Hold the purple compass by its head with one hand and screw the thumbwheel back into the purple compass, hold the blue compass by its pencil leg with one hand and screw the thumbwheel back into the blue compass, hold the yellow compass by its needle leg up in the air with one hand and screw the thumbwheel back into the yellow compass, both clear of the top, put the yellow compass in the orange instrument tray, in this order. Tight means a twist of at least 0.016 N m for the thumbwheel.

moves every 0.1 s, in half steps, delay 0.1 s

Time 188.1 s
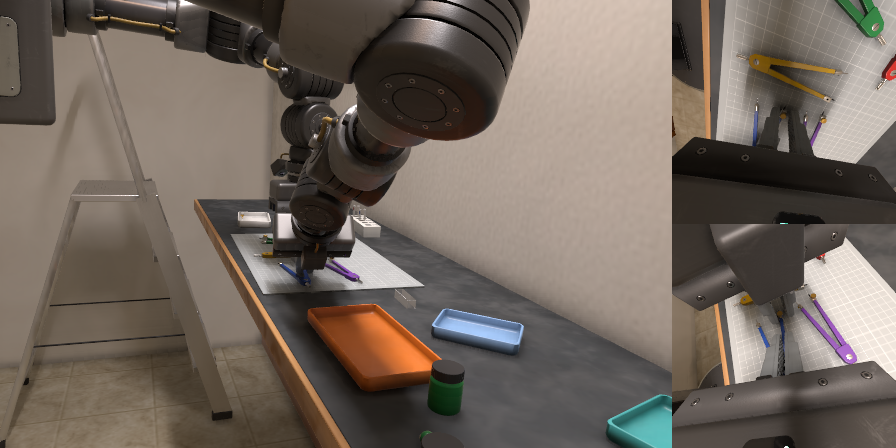C512 R487564448487567573598500517005e514491342 L486564457500600500586500550013e449471498

L499500499500372500500e499496499
L499500499500370500500e500508500
L500500500500370500500
L499500501500396500500e497520506
L501500501499446499500
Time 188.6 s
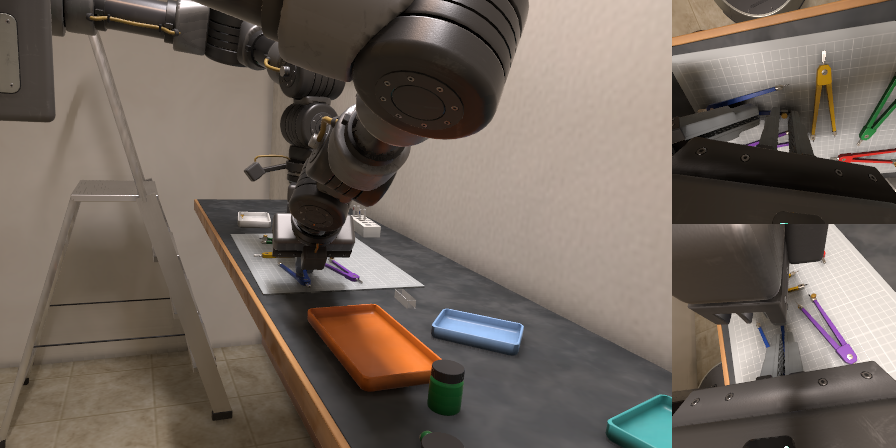C512 R487564448487567573598500517005e514491342 L486564457500600500494500600013e448472498

L500500500499484499500
L499498499500498500500
L499500499
hold
L500500500500500500486
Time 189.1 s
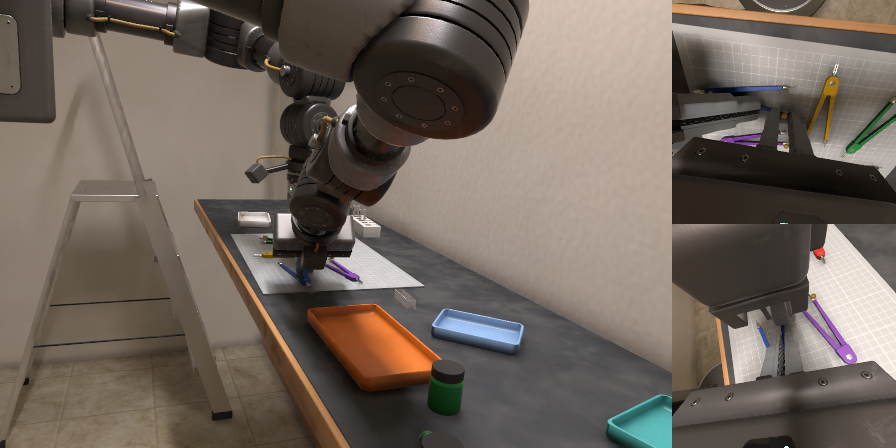C512 R487564448487567573598500517005e514491342 L486564457500600500480500598013e448473499

hold
hold
hold
L500500500500510500500
L501500499500550500500
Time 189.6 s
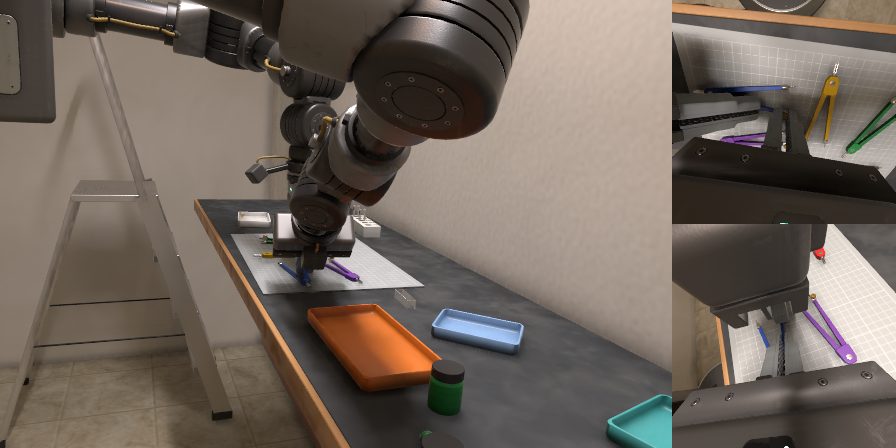C512 R487564448487567573598500517005e514491342 L486564457500600500480500598007e448473499

L500500497500596500500
L499500499500622500500
L499500499500628500500e505462488
L499500499500630500500
L500500500500628500500
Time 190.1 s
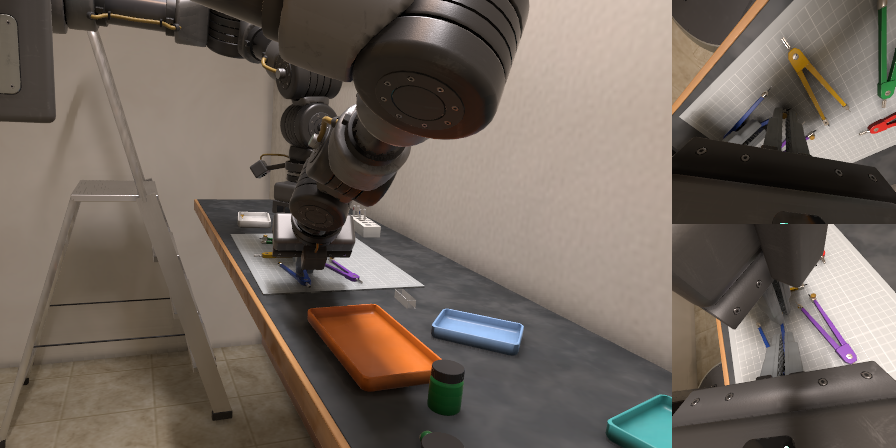C512 R487564448487567573599500517005e514491342 L486564457500600500563500578006e449468497

L499500499500630500500
L500500500500630500500e505462480
L500500500500628500500e503472484
L500500500500630500500e501490496
L500500500500628500500e500500503
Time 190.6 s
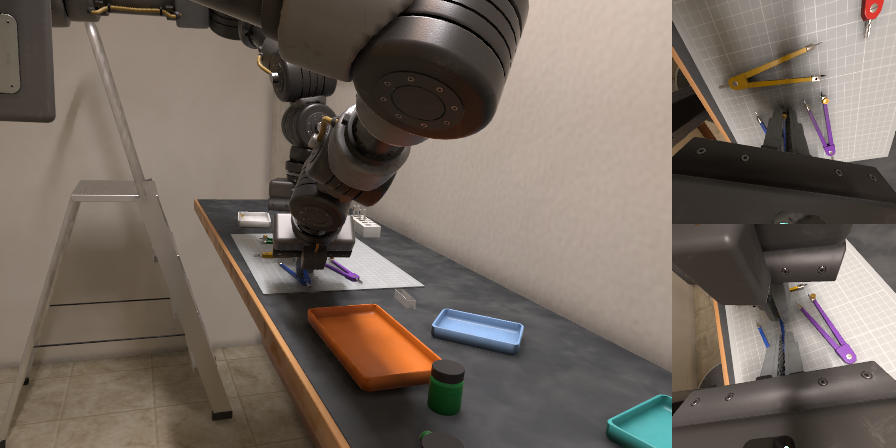C512 R488564448488567573599500517005e514491342 L486564457500600500597500477006e450460493

L499500501500628500500e500500500
L499500501499630499500e499500504
L499500501499630499500e499496504
L500500500500630500500e500496503
L500500500501622499500e500500500
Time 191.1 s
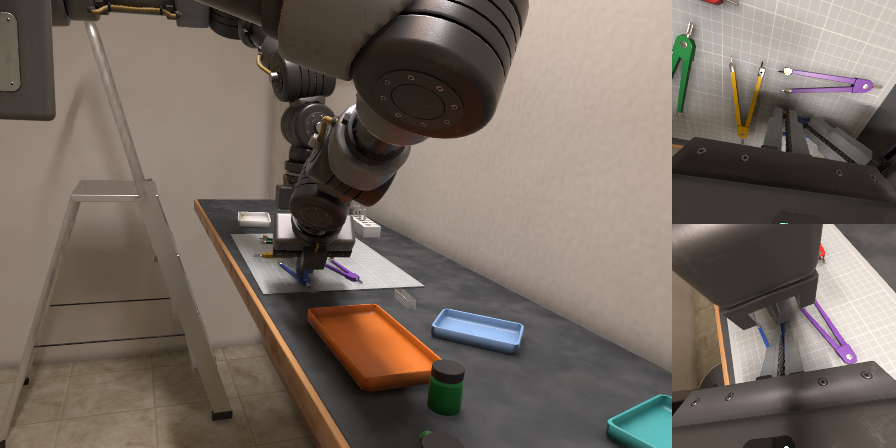C512 R487564448487567573599500517005e514490342 L486564457500600500522500402006e450459494

L500500500500578500500e499506507
L500500500500532500500
hold
hold
L500500500500500500510
L500500500500500500507
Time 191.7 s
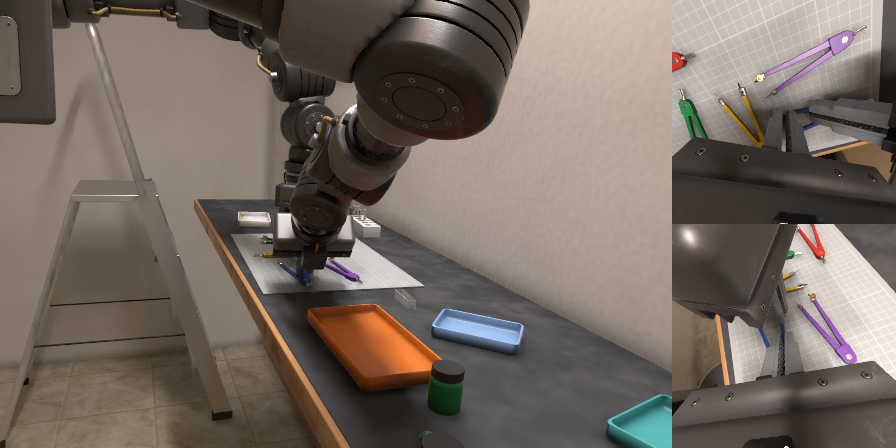C512 R487564448487567573599500517005e514491342 L486564457500600500476500403006e450460494

hold
hold
L500498500500492500500
L500498500499450499500
L500500500499404499500
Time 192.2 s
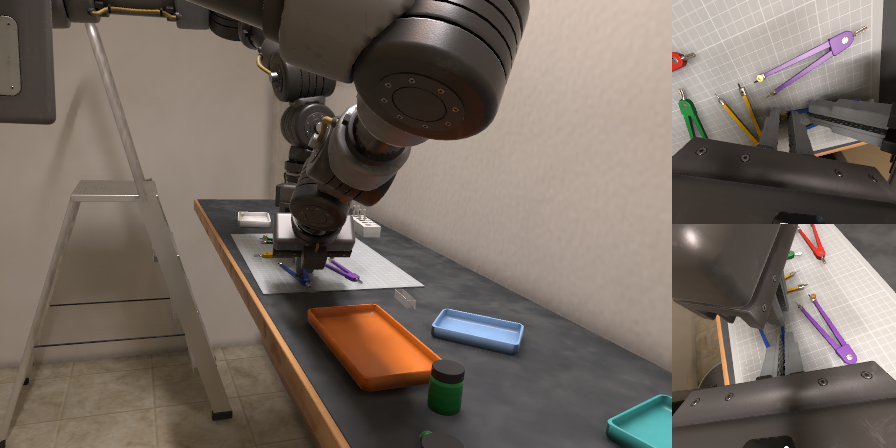C512 R487564448487567573598500517005e514491342 L486564457500600501478500403013e450460494

L500502500500376500500
L500500500500370500500
L501500499500370500500
L500500500500370500500e495526509
L499500501500370500500e497510503
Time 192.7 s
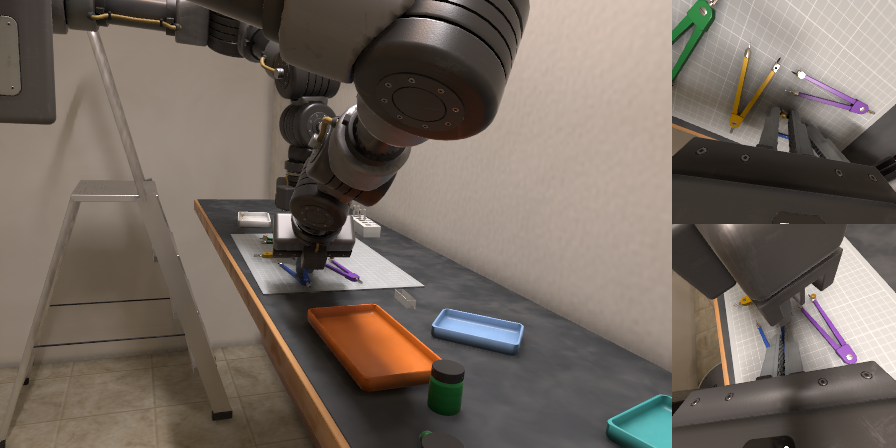C512 R487564448487567573598500517005e514491342 L486564457500600500568500427013e449468498

L500500500500372500500e501508499
L500500500500372500500e501506499
L500500500500372500500e503500497
L500498500500370500500e501500499
L500500500500370500500e499496499
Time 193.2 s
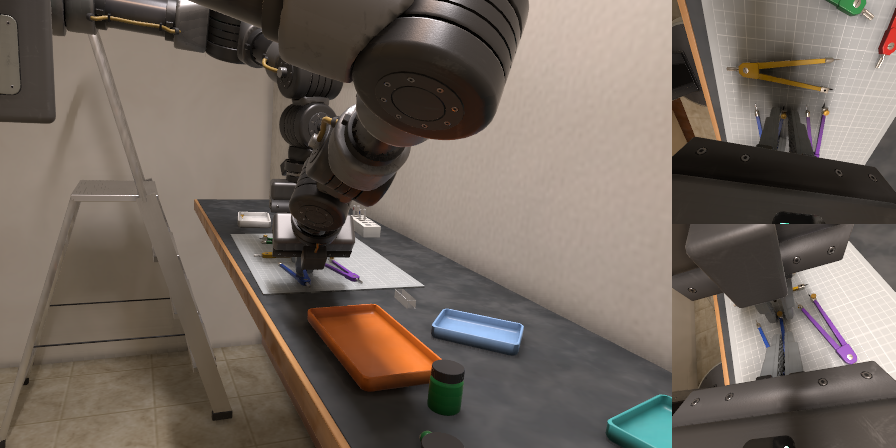C512 R487564448487567573598500517005e514491342 L486564457500600500596500529013e449470498

L499500501500372500500e501498499
L500498500500370500500e500502500
L499500499499372499500
L500500500499378499500
L499500501500420500500
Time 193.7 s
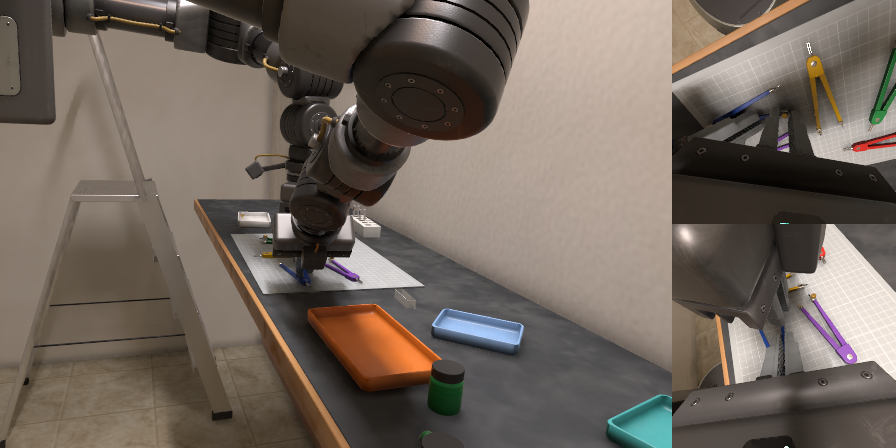C512 R487564448487567573598500517005e514491342 L486564457500600500516500599013e448472498

L500500500500466500500e499502499
hold
hold
hold
L499500501500502500486
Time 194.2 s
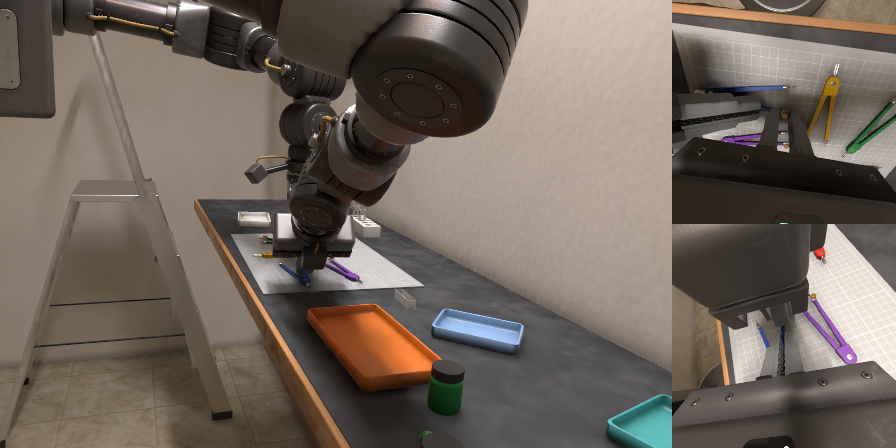C512 R487564448487567573598500517005e514490343 L486564457500600500479500598013e448474499

hold
L500500500500500500500
hold
hold
hold
